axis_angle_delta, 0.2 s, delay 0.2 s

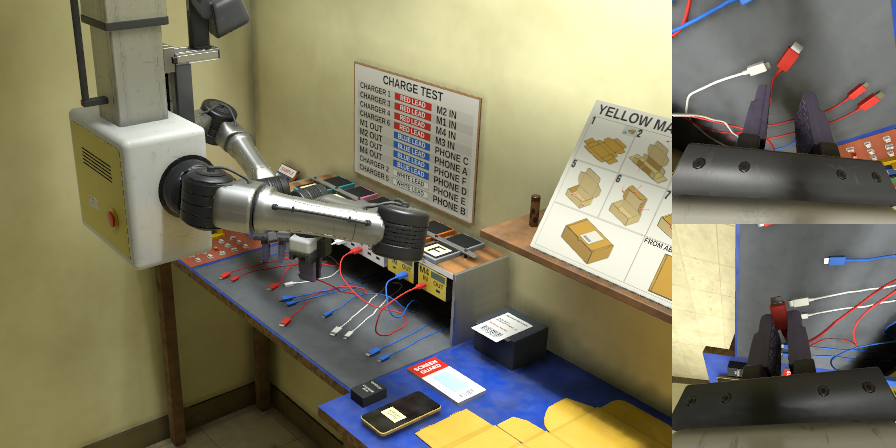R 315 -172 971, 0 0 -100, 91 42 0, 11. L 367 68 912, 0 0 -100, -72 69 0, 27. Camera -680 -1661 1854, 54 75 -39, 81 -58 0

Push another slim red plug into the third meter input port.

right position: 3.3 -2.3 0.0; rotation: 0.00 0.00 -1.00 49.8; gripper: 0.0
left position: 0.0 -0.2 -3.2; rotation: 0.00 0.00 -1.00 23.1
